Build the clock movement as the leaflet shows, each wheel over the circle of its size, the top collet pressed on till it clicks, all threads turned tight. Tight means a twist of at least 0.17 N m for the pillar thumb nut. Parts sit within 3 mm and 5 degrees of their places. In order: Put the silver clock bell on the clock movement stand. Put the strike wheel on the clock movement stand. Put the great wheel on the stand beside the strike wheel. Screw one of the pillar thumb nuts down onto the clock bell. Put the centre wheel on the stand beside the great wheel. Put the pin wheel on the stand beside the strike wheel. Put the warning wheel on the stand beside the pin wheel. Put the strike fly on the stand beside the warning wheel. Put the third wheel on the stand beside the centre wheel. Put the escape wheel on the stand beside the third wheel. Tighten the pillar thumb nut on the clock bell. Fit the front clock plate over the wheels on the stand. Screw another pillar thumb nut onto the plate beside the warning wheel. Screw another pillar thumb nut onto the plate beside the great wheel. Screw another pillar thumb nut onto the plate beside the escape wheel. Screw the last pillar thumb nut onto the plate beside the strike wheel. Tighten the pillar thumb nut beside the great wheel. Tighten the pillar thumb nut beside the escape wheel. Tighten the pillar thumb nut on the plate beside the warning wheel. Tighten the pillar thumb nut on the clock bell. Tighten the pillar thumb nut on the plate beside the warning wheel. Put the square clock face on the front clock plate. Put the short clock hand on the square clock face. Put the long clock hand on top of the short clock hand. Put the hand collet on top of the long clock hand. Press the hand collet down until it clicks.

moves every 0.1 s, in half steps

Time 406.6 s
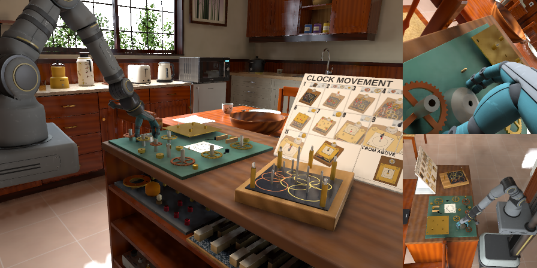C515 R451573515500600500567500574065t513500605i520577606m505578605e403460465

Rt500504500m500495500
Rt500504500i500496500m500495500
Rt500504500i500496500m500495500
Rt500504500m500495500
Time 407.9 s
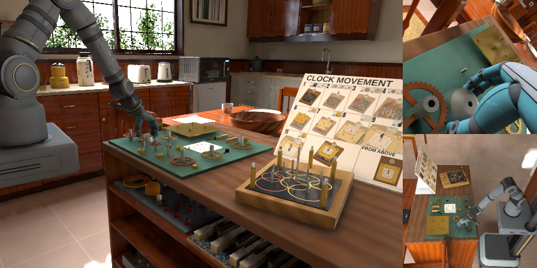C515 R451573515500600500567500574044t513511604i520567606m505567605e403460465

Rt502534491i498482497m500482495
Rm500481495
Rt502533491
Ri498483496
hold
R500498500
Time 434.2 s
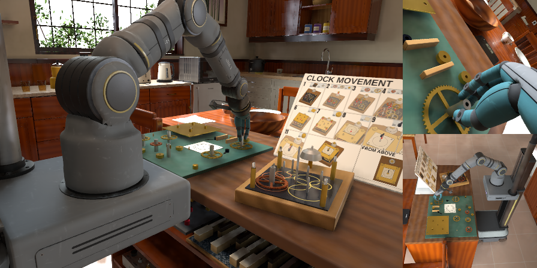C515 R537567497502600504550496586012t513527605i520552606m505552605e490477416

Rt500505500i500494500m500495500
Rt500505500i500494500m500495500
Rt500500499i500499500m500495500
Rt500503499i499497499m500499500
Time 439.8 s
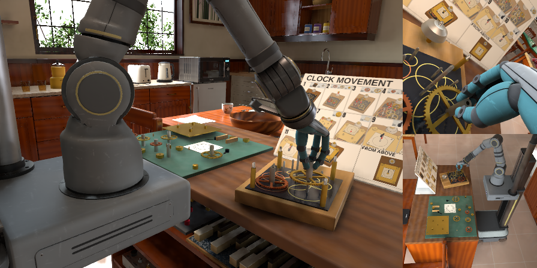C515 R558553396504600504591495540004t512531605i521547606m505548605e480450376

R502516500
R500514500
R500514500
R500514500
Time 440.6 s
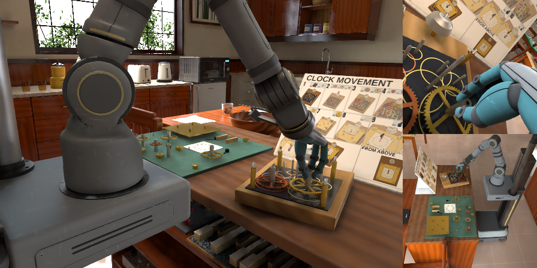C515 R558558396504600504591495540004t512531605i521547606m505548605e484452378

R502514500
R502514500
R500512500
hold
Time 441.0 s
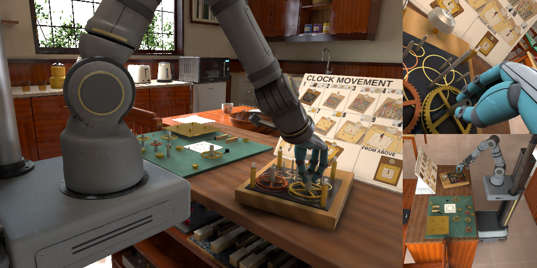C515 R559560396504600504591495540004t512531605i521547606m505548605e486453379

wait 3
Rt501507498i499496499m500497499
Rt500502500i500499500m500499500
Rt500499500i500501500m500501500
Rt500499500i500501500m500502500
Rt500498500i500502500m500502500
Rt500497500i500503500m500503500
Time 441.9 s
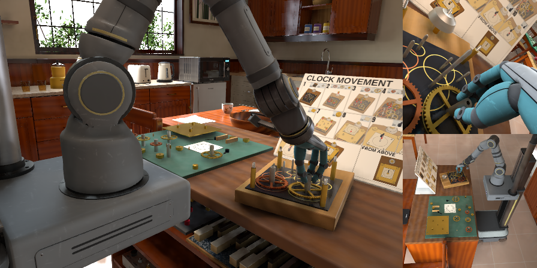C515 R558560396504600504591495540008t512529605i521549606m505550605e486453379

R502500500t500496500i500505500m500504500
Rm500503500
hold
Rt501500500i499501500
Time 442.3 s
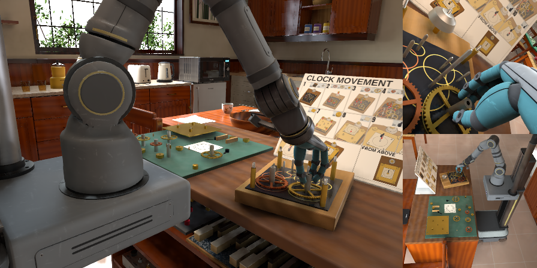C515 R558561396504600504591495540016t512525605i521554606m506553605e486453379

R500494500i499500499
R500476500i499499499
R500452502
R501422506
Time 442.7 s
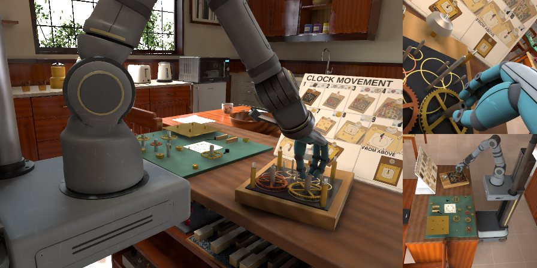C515 R558556396504600504591495540015t513526605i520553605m506553605e484452378

R500400512
R496402540498496500500
R492420582498492502500
R486454623498488502500
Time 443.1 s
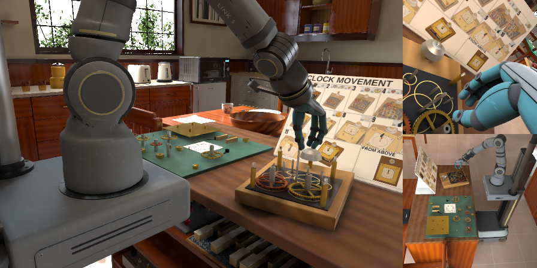C515 R557542404504600504590495543015t513526605i520553605m506553605e474448375

R484484651498486502500
R480506665498484502500
R479516671498484502500
R479520673500482502500
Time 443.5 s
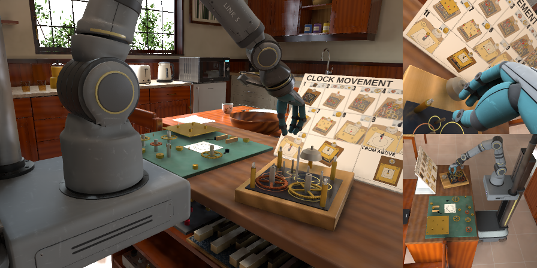C515 R555542429503600502586497551015t513526605i520553605m506553605e475450383

R479522673500482502500
R479522673500482502500
R477522671498482502500
R477522671498482500500
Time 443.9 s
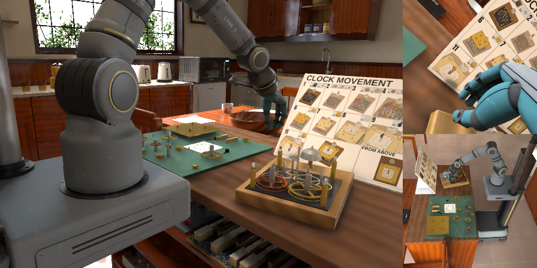C515 R551546456501600501581498559015t513526605i520553605m506553605e477456398

R477522671498482500500e497566603
R479522671500484500500e498576601
R479522671500482502500e502588595
R479522671500482502500
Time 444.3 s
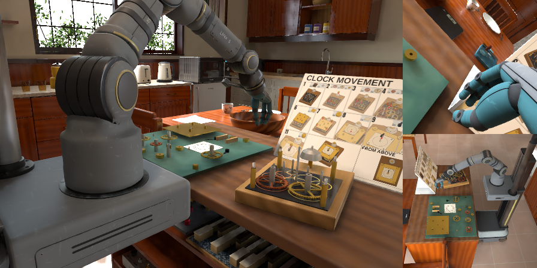C515 R549549480501600500576499565015t513526605i520553605m506553605e477467415

R479522671500482502500
R481534659500484500500
R484554639500486500500
R488570599500490500500
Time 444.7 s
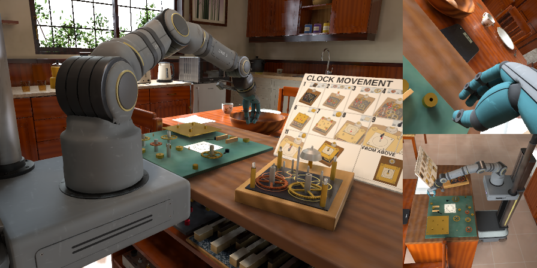C515 R545555508500600499569501572015t513526605i520553605m506553605e481487427

R494576558
R499560524
hold
R502514500
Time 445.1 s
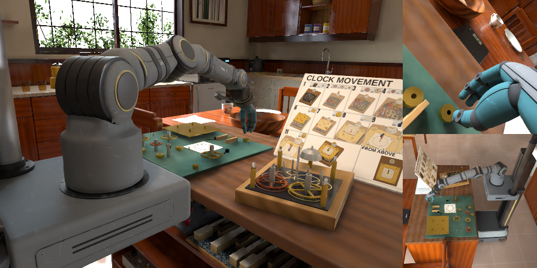C515 R544564513500600499568501574015t513526605i520553605m506553605e484501430

hold
hold
hold
R501510496502498500500t500497500i500503500m500503500
R501522496t500491500i500509500m500509500
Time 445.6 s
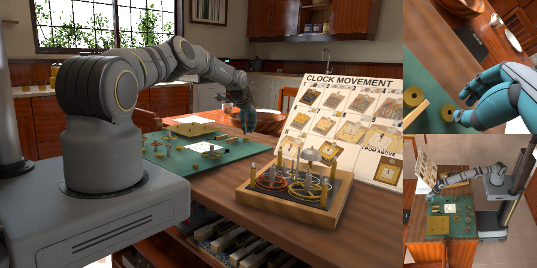C515 R544565513500600499568500574016t513525605i520553605m506554605e484501430

R501530496t500488500i500512500m500512500
R501530496
R501524496
R500520498
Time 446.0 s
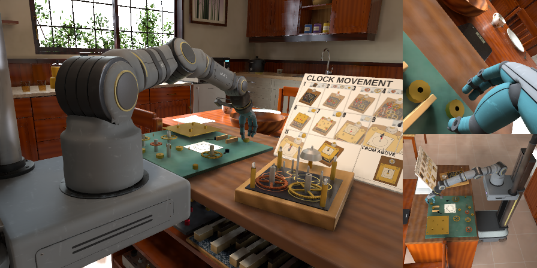C515 R544569513500600500567500574038t513514605i520565605m506565605e484502430

R500518498
R502518498
R502512498
hold
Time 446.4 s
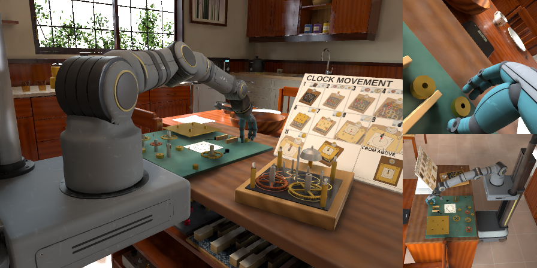C515 R544572513500600500567500574039t513514605i520565605m506565605e485504430

hold
hold
hold
Rt500507500i500495500m500495500
hold
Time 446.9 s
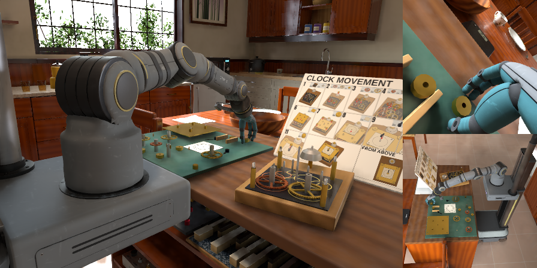C515 R544573513500600500567500574035t513516605i520563605m506563605e485504430

Rt500507500m500495500
Rt500506500i500496500m500495500
Rt500506500i500496500m500495500
Rt500505500i500496500m500495500
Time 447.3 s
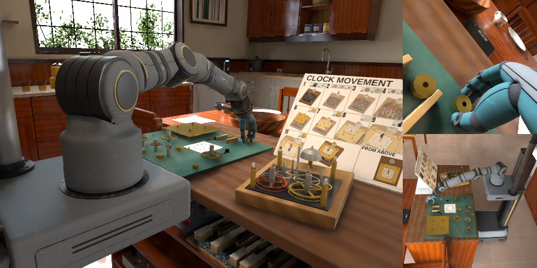C515 R544573513500600500567500574022t513523605i520558605m506557605e485504430

Rt500505499i500496500m500495500
Rt500501499i500498500m500495500
Ri500501500m500495500
Rt500506499i500498500m500498499
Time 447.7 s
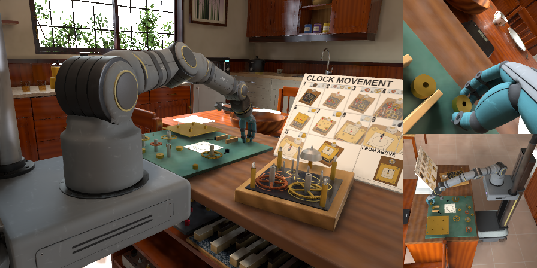C515 R544573513500600500567500574020t513523605i520557605m506553606e485504430

Rt501513497i499495499m500497498
Rt501515496m500496497
Rt501511497
Rt501511497i499494498
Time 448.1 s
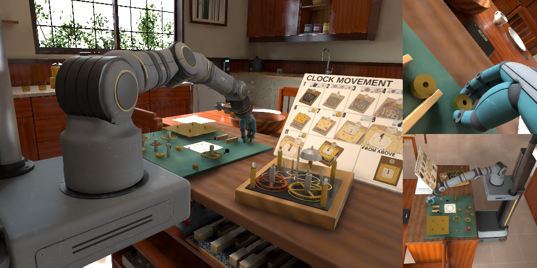C515 R544573513500600500567500574017t513526604i520557606m506554605e485504430

Rm499495498
hold
Rt502512496
hold
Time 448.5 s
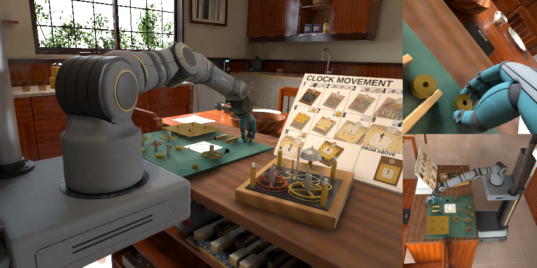C515 R544573513500600500567500574017t513526604i520557605m505554605e485504430

R500496498t502513496i500493498m500494498
R500478498
R503454496
R507418483500492500500t501513496
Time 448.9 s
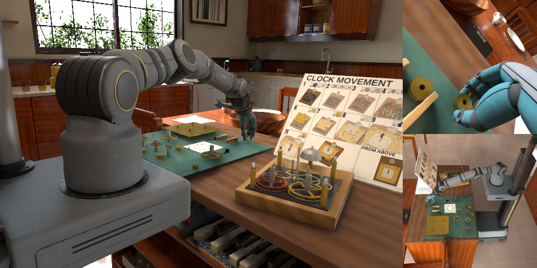C515 R544569513500600500567500574016t513526604i521557605m505553605e485502430

R515394464500484500500
R531396424500466502500t501514496i498492498
R545416387500450502500
R553440360500436502500t502515495m500493497
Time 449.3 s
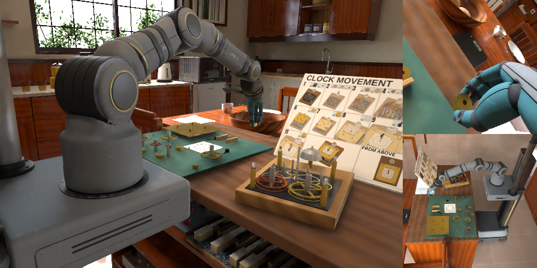C515 R548556504500600500556500583016t512527604i520557605m505553605e488486423

R556454348500428500500
R557462345500426500500i499491498
R559466343502424500500e572470393
R561468341502426500500
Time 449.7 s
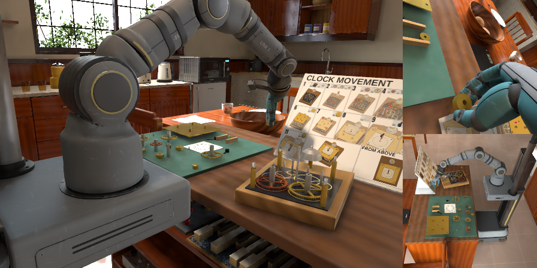C515 R558549477500600499516501599016t512527604i520557605m505553605e500474405

R564468339502426500500
R564468339502426502500
R564470339500426502500
R561476343500428502500
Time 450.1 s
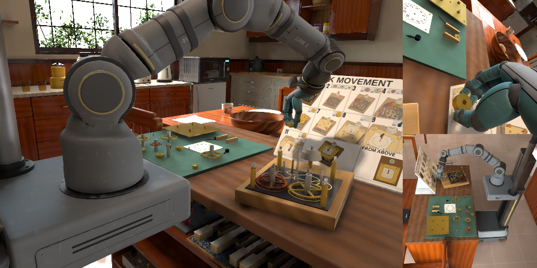C515 R568544452500600500476500597016t512527604i520557605m506553605e509476393

R556486352500434502500
R542510389500450502500
R526532431500470502500
R511534467
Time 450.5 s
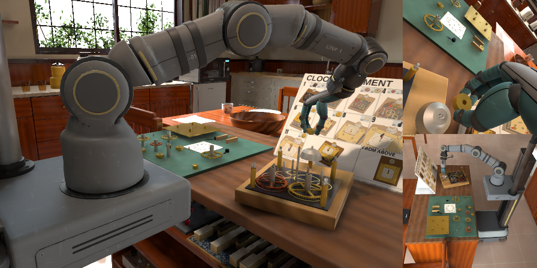C515 R574545436500600501451499587016t512527604i520557605m506553605e517486387

R504522488
R501508496498498500500
hold
hold
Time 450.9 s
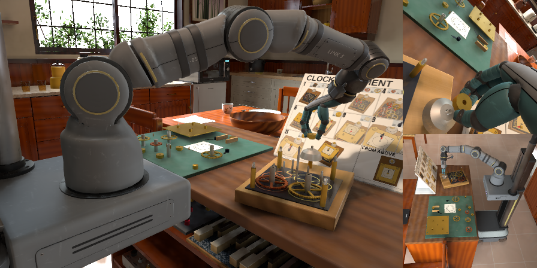C515 R574547435500600500450500587016t512527604i520557605m506553605e518488387

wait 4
R498500500
hold
hold
hold
Rt503515495m500494498
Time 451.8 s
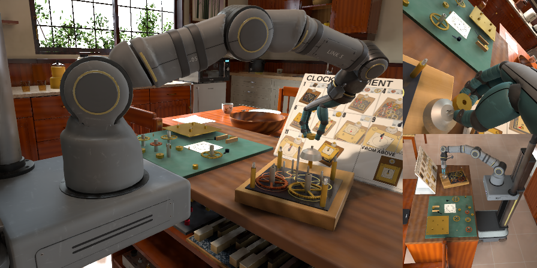C515 R574547435500600500450500587016t512527604i520557605m506553605e518488387

R502504500
R504508499
R506512499
R506514499
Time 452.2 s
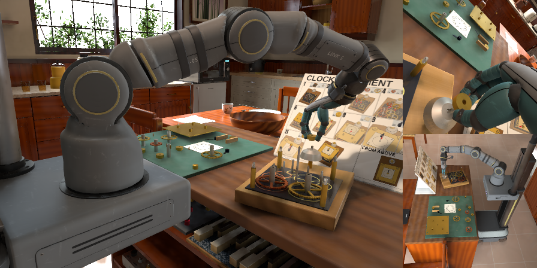C515 R575548435500600500450500587016t513527604i520557605m506553605e518489387

R504514499
R504514501502500500500
R502514500
R502514500
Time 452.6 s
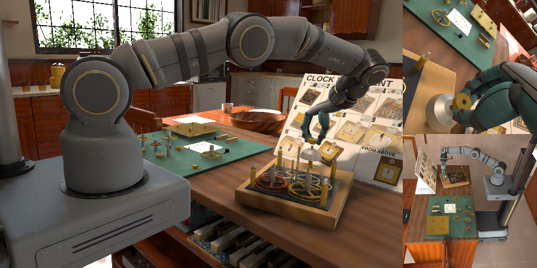C515 R575551435500600500450500587016t513527604i520557605m506553605e519491387

R502514498
R500514498
R500514498
R500510500
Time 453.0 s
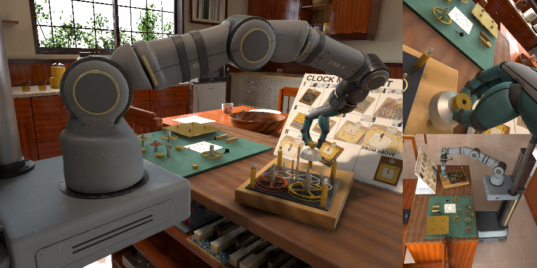C515 R575553435500600500450499587016t513527604i520557605m506553605e519492387

hold
hold
R500502500500504500500
R500502500500522500500
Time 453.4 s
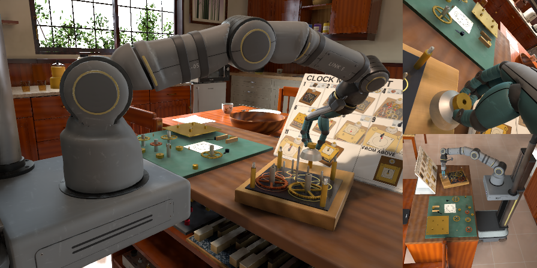C515 R575554435500600501450499587016t514527604i520557605m506553605e519493387

R500500498500544500500
R500500498500570500500
R498500498498590500500
R498500498498602500500
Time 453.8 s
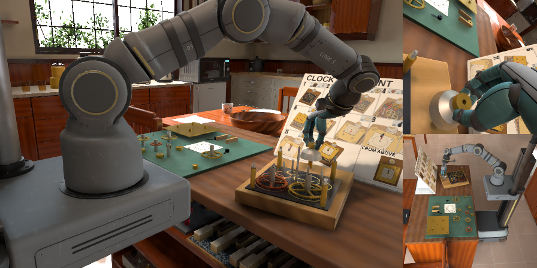C515 R575554434500600500486500599016t513526604i520556605m506553605e515481384

R496500497500608500500
R496502497500608500500
R496502497500608500500e434434521
R496502497498608500500
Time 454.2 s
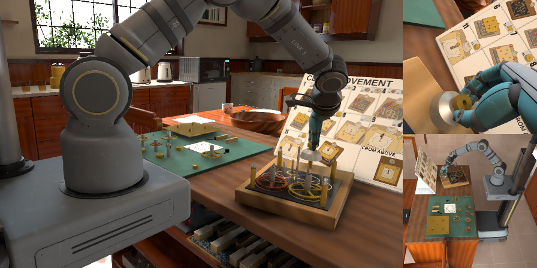C515 R575554434500600501543500590016t513526604i520556605m506553605e506468383

R496502499498610500500
R496504499498610500500
R496504499500608500500
R496504499500608500500
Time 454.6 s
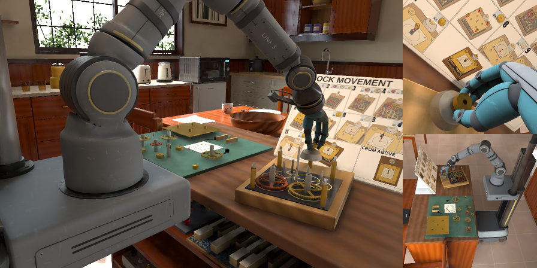C515 R574554434499600500586501550016t513527604i520556605m506553605e495462394

R496504501498608500500
R497502504498608498500i498490497
R499496506496608497500t501513496
R499492510497608495500
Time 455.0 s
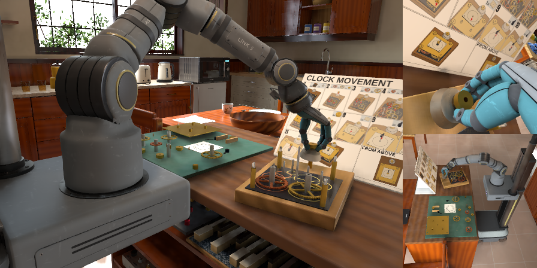C515 R573555433498600501600502494015t513528604i520557605m506553605e480471417

R501492510497608495500
R501492510497608495500e484630568
R501494508496608497500e518618541
R501496508496610497500t505514495
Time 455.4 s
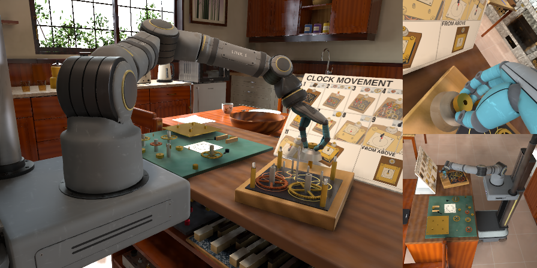C515 R574554434500600501579501439015t510527604i520556605m506553605e475491430

R501496508496608499500
R501496506496598499500
R501496506498582500500t507515495
R501496504498554500500
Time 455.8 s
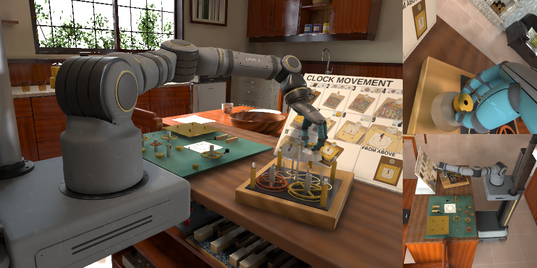C515 R573554435500600501538500408015t510527604i520556605m506554605e487502429

hold
Rt508514496m499493497
hold
hold
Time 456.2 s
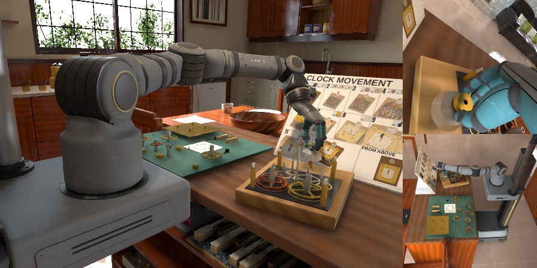C515 R573554435501600500530500405016t511527604i520556605m505554605e491503427

hold
R502500500500500500500
hold
hold
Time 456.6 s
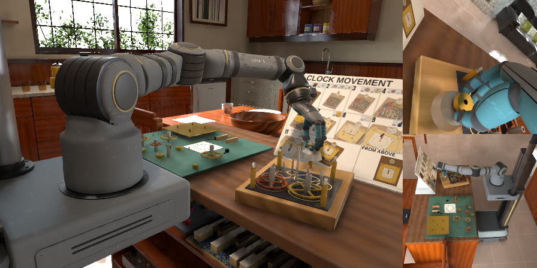C515 R573554435501600501530501405015t511527604i520556605m505553605e491503427

R502498500
Rt504509498i499494499m500497499
R502496502498498502500t501502500i500499500m500499500
R504492503498494502500t500499500i500501500m500501500
R502484502498490502500t500499500i500501500m500502500
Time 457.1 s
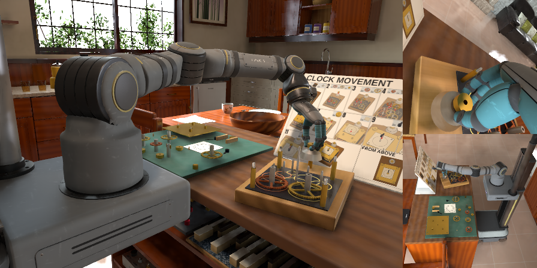C515 R573554435501600501530501405018t511526605i520557606m505554606e491503427

R502478502498478502500t501498500i500502500m500502500
R498476500498454500500t501498500i500503500m500502500
R498480500498426500500t501493500i500506500m500505500
R498488498500396500500i500504500m500505499
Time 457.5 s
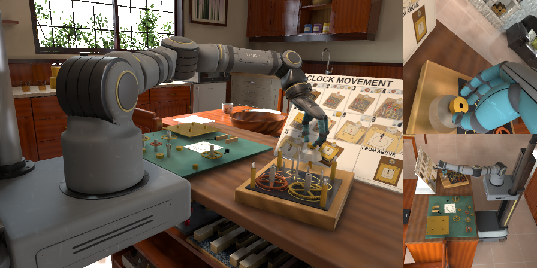C515 R574551435500600500549500413024t512523605i520561606m505558606e485499429

R499494496500374500500t501495500i500501500
R499498492500362500500i500498500m501501500
R499502492498358498500
R499504490498356498500
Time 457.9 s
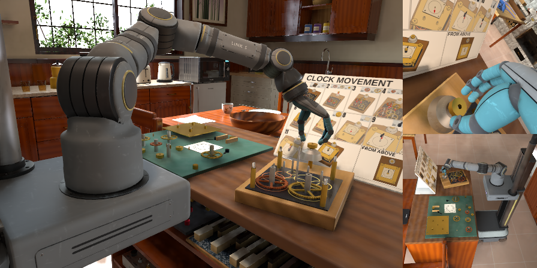C515 R574550435499600501590502456031t512518605i520562606m505561605e474482427

R499504492498360498500
R500496498501368496500e595386330
R504488503501374496500
R506484503503372494500
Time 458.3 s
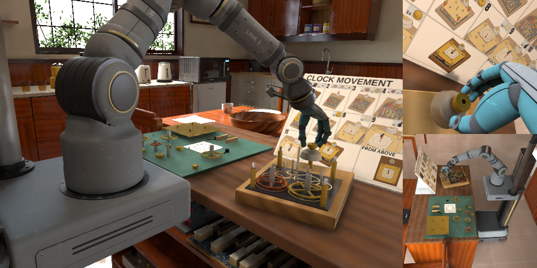C515 R573552434498600499596502529031t513518605i520562606m506561606e487463403

R510482503503366496500
R510484501505360497500
R510488501506356499500e589554444
R508494501506356501500
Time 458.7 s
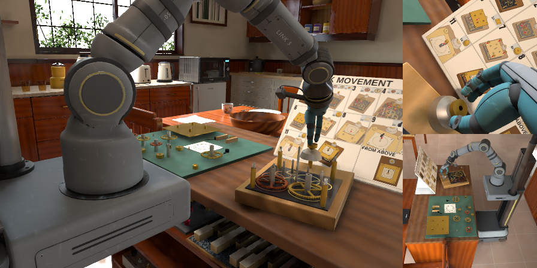C515 R574550435501600498544501590031t513518605i520561606m506561606e501464387

R506498499504356503500
R504504499502368502500
R503510496502386502500
R501518496502416502500
